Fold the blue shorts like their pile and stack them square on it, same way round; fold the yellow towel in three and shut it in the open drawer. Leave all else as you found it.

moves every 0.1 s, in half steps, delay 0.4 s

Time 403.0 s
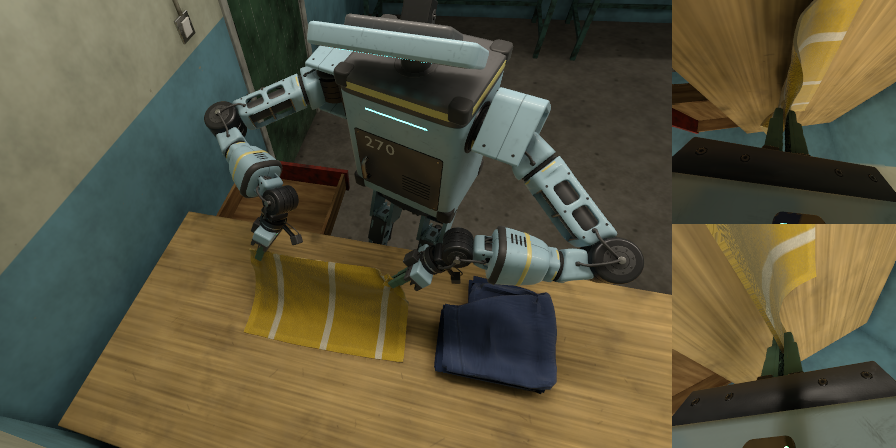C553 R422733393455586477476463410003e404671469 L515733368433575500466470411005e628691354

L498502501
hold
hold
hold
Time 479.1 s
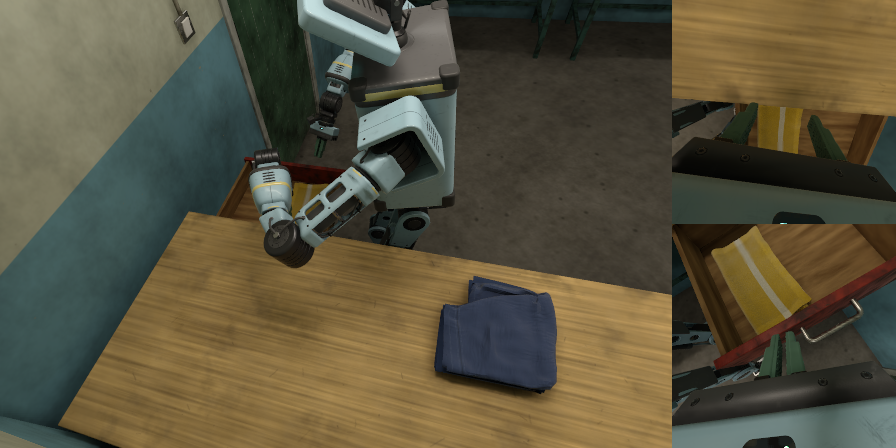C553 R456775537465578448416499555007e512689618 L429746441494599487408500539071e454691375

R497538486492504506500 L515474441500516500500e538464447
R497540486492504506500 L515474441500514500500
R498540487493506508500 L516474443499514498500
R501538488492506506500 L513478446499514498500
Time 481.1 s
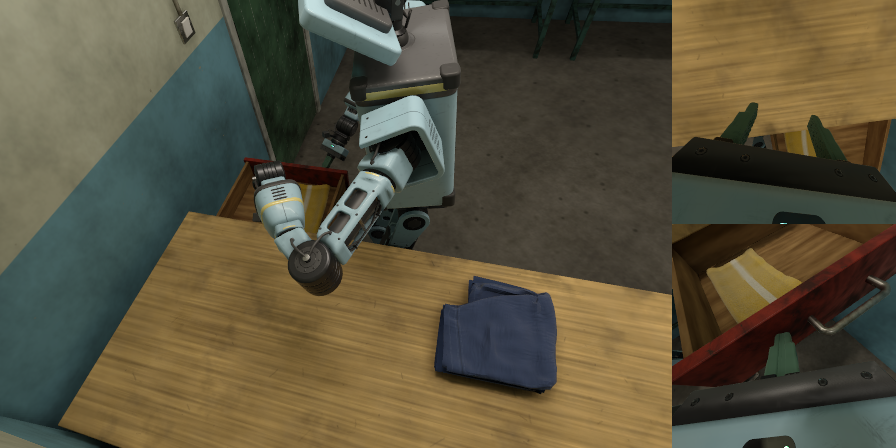C553 R457794531446558438424499565000e528712606 L436732413492599488418500558071e472676349

R488500450
R486500446
R486500446
R487500448
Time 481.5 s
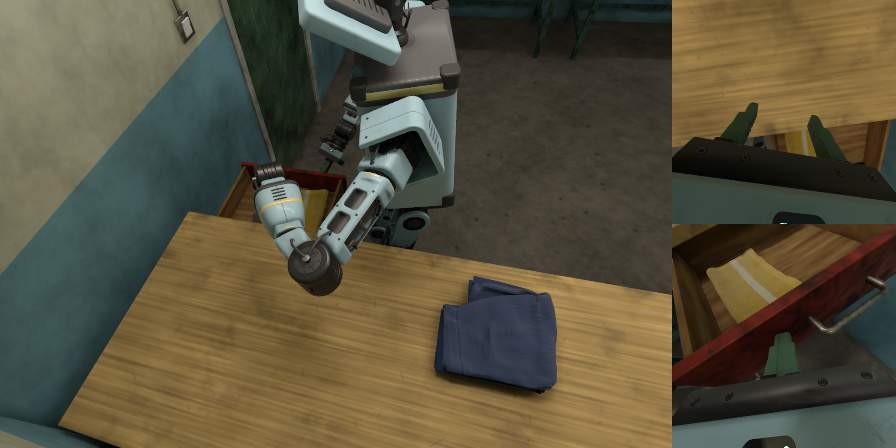C553 R456794525446558438424499565000e528715604 L436732413492599488418500558071e472676349

R487500448
R486500446
R486500446
R487500448
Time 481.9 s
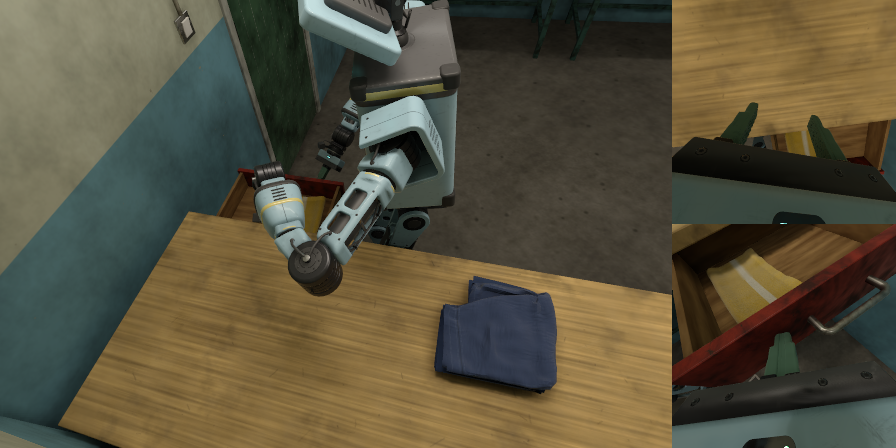C553 R453794516446558438424499565000e526721598 L436732413492599488418500557071e473676349

R487500448
R487500448
R487500448
R487500448
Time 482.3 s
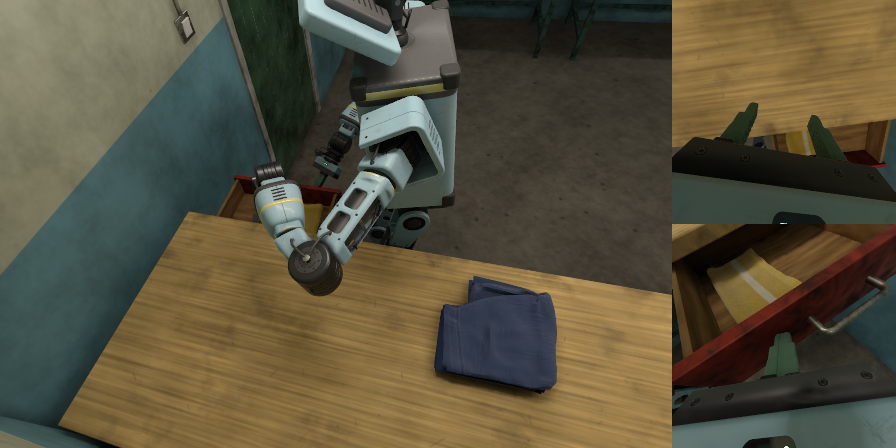C553 R450794506446558438424499565000e525726591 L436732413492599488418500557071e473676349

R487500448
R487500448
R487500448
R487500448
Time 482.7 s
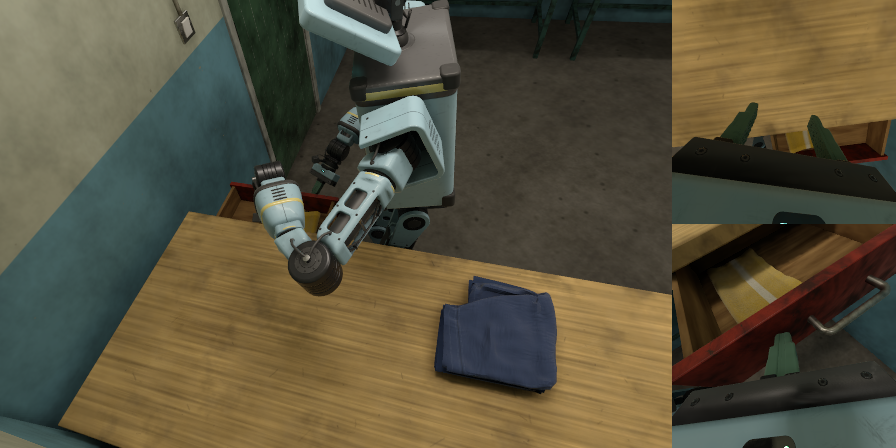C553 R448794497446558439424499565000e523731584 L436732413492599488418500557071e473676349

R487502448
R487502448
R487500448
R487500448
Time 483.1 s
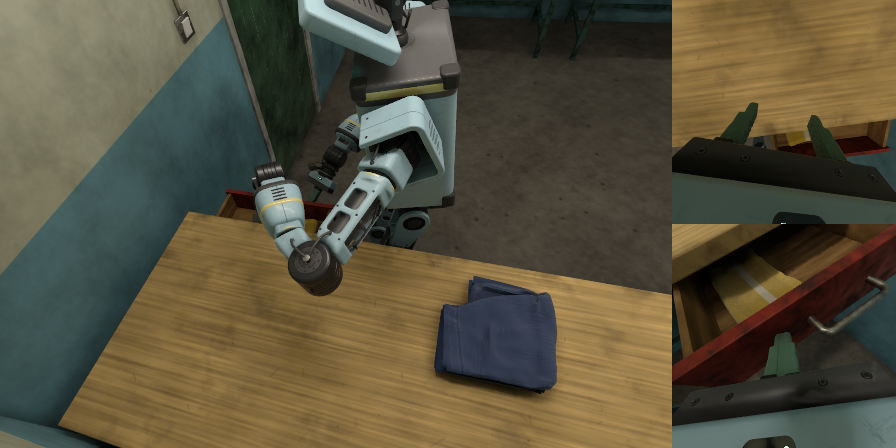C553 R445794487446558439424499565000e521735576 L436732413492599488418500557071e473676349

R488502450
R489502456
R492500463
R493500468
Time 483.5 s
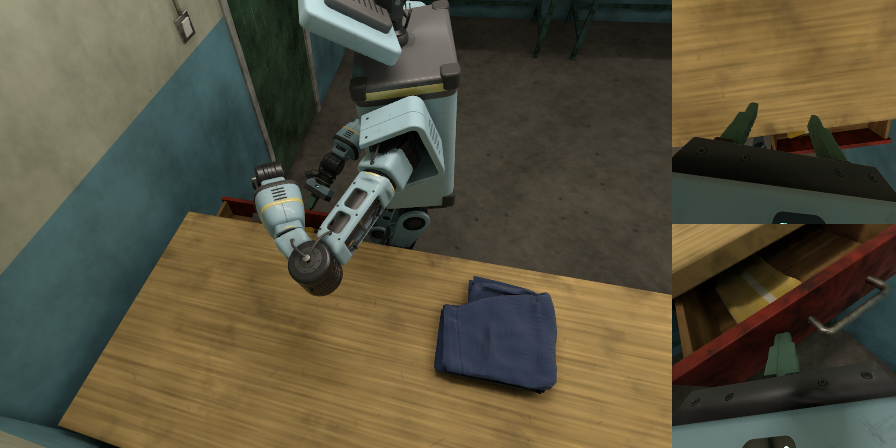C553 R442794477446557439424499565000e518738567 L436732413492599488418500557071e473676349

R492500466
R492500466
R493500468
R495500478
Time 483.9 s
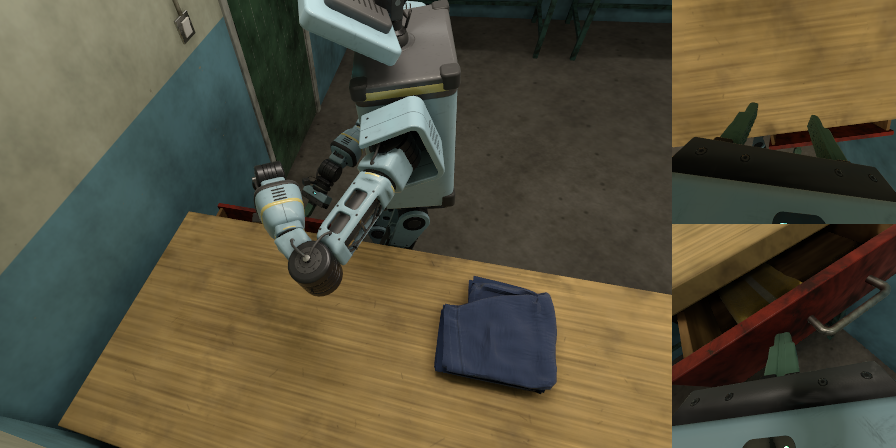C553 R440794469446557439424499565000e516740560 L436732413492599488418500558071e473676349

R498500487
hold
hold
R498500487498496501500
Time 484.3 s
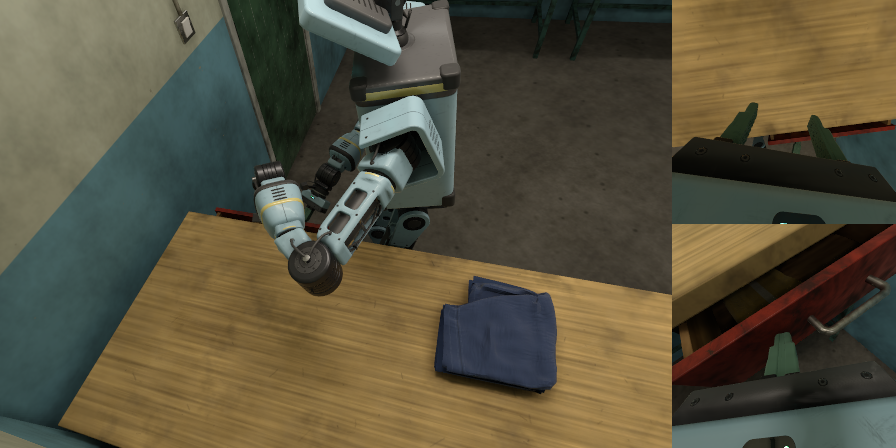C553 R439794464446557439424499565000e515740555 L436732413492599488418500558071e473676349

R498502483496490502500
R497502481495488503500
R496500479494488501500
R498500479495488503500
R498500479495488503500
